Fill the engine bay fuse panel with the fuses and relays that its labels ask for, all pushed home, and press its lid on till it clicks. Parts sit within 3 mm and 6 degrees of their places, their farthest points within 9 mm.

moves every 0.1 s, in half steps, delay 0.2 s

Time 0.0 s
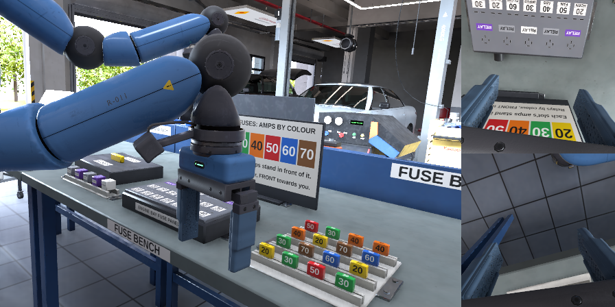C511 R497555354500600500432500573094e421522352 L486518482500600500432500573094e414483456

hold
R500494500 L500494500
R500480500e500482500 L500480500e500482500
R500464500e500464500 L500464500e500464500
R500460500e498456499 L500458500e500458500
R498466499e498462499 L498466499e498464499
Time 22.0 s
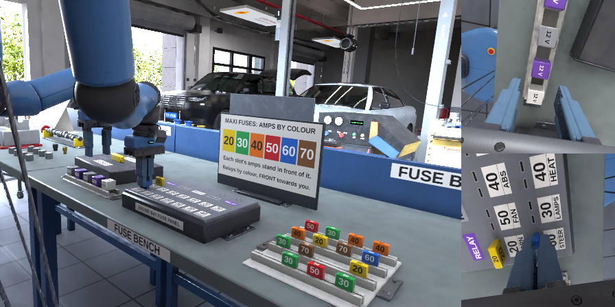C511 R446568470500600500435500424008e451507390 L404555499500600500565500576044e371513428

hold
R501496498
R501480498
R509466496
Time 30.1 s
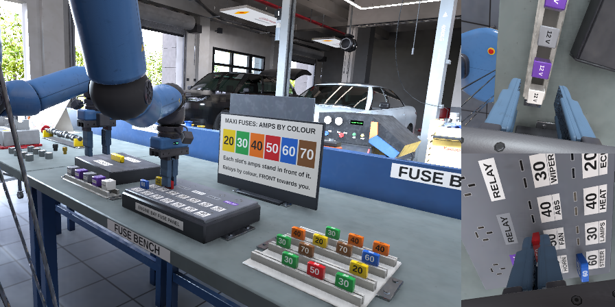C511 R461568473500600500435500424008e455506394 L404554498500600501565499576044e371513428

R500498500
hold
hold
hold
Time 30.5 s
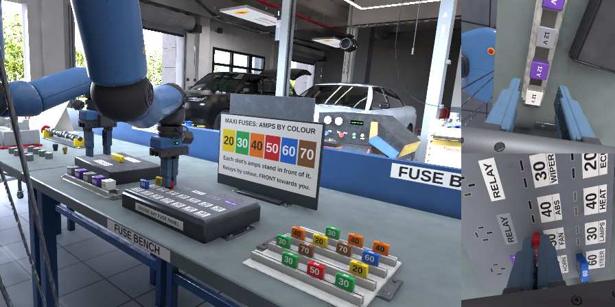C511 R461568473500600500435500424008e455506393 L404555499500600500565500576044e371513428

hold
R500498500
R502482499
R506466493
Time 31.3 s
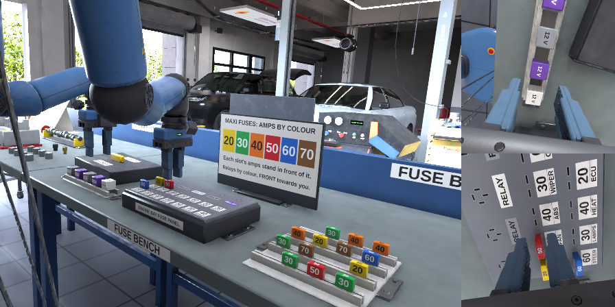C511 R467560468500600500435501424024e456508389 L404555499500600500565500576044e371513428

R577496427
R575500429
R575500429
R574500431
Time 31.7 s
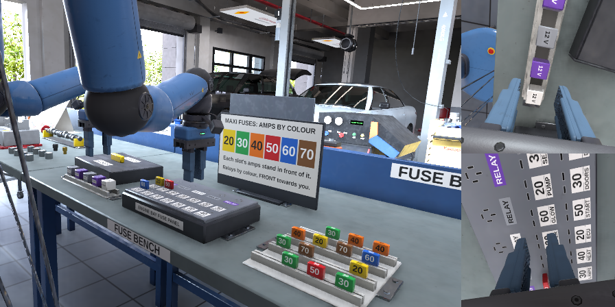C511 R484559453500600501435500424024e459511377 L404555499500600500565500576044e371513428

R576500431
R577500429
R577500429
R577500429
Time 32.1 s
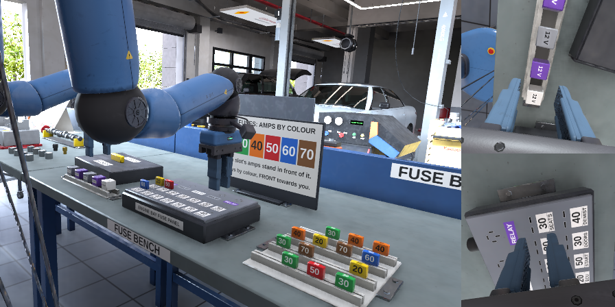C511 R500558437500600501435500424024e459512369 L404555499500600500565500576044e371513428

R577502429
R577506429
R576514431
R573522436
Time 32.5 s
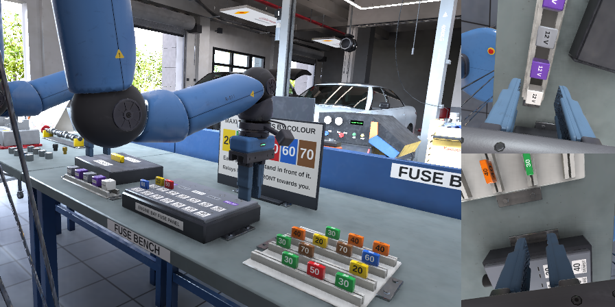C511 R517559421500600501435500424024e460512366 L404555499500600500565500576044e371513428

R557534449
R538544467
R519540484
R505526495
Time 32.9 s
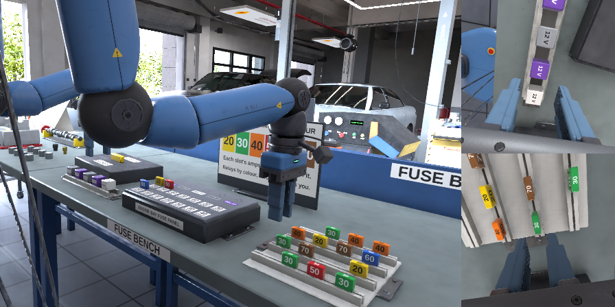C511 R529566410500600501435500424024e463512365 L404555499500600500565500576044e371513428

R500512500
hold
hold
hold
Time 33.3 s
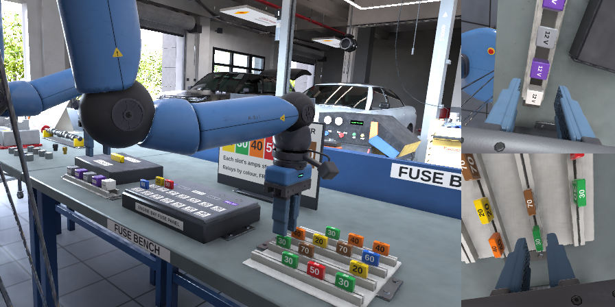C511 R530570409500600500435500424024e463512365 L404555499500600500565500576044e371513428

R500514500
R500528500
R500526500
R502516501500500500476
R500510500
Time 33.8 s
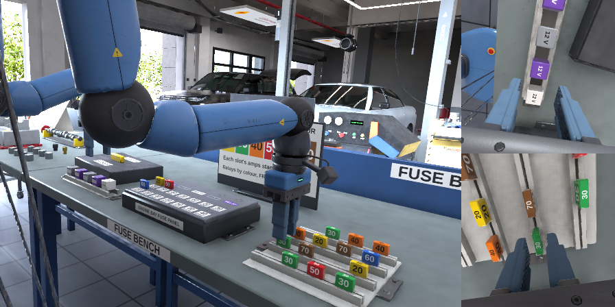C511 R530574409500600500435500424024e463512366 L404555499500600500565500576044e371513428

hold
R500502500
hold
hold
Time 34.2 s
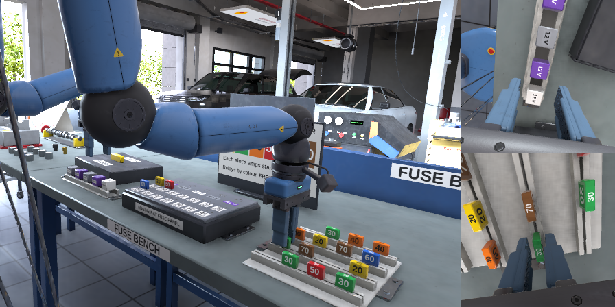C511 R530576409500600500435500424009e463512366 L404555499500600500565500576044e371513428

hold
hold
R500484500
R498462501
R483440510
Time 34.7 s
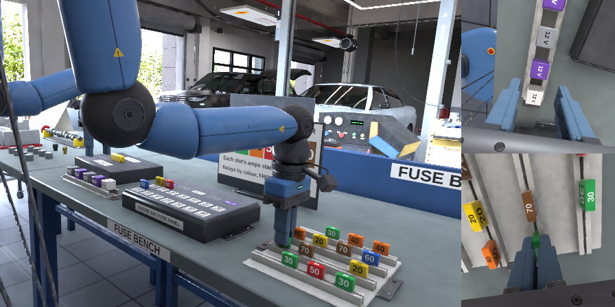C511 R530574409500600500435500424008e463512366 L404555499500600500565500576044e371513428

R465426524
R442434539
R426454553
R416474559
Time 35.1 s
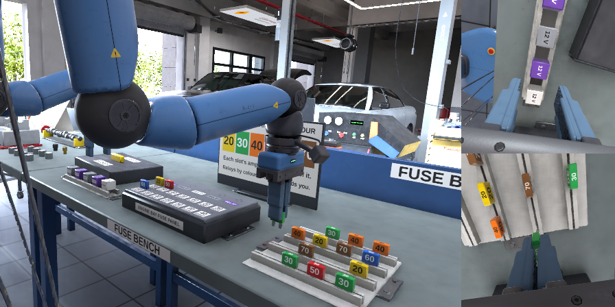C511 R523560414501600500435501424008e460512365 L404555499500600500565500576044e371513428

R413486562
R411494563
R411498563
R411500561
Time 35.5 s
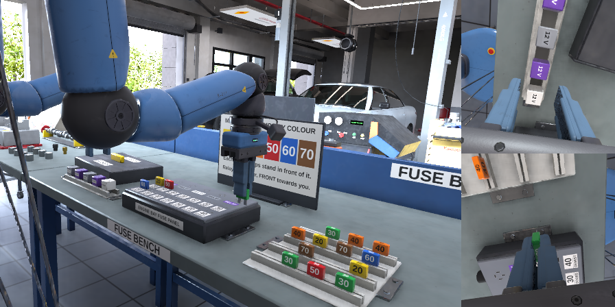C511 R504556428501600500435500424008e457513365 L404555499500600500565500576044e371513428

R411500563
R411500563
R413500564
R411502563
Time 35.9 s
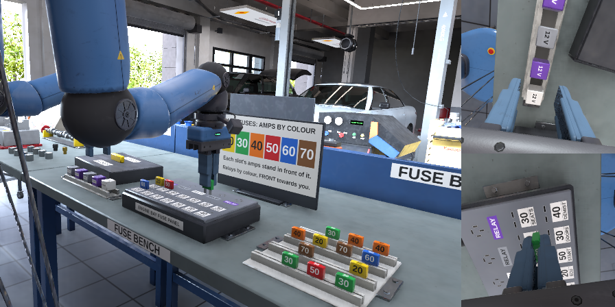C511 R485556441501600500435501424008e456512368 L404555499500600500565500576044e371513428

R411502563
R413502564
R415506562
R426516553
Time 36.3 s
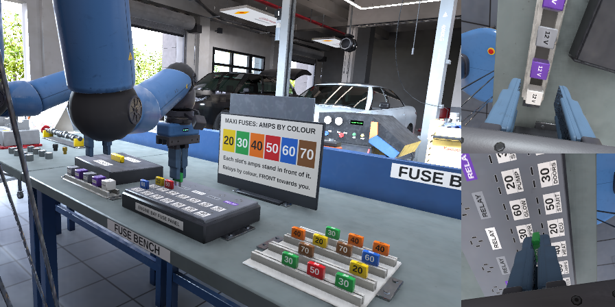C511 R466556455501600500435500424008e455511377 L404555499500600500565500576044e371513428

R442524539
R467526522
R490524508
R500514500
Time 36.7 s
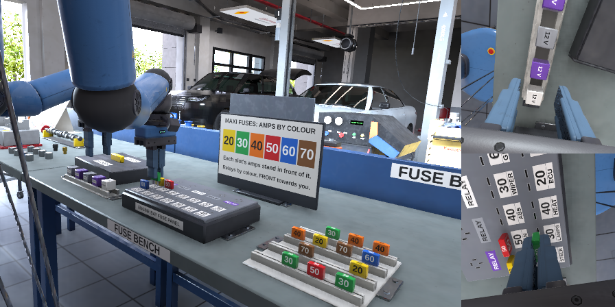C511 R453561464501600500435500424008e453509384 L404555499500600500565500576044e371513428

R502504499
hold
hold
R500504500
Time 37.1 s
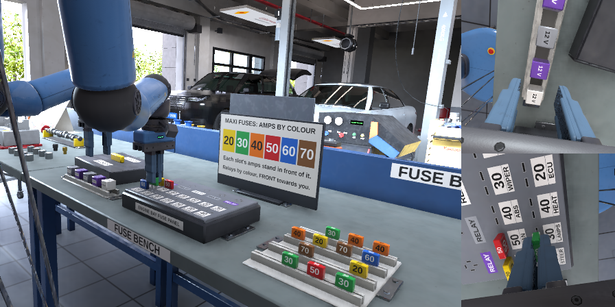C511 R453563464500600500435500424008e453509384 L404555499500600500565500576044e371513428

R500510500
R500514500
R500516500
R500518500
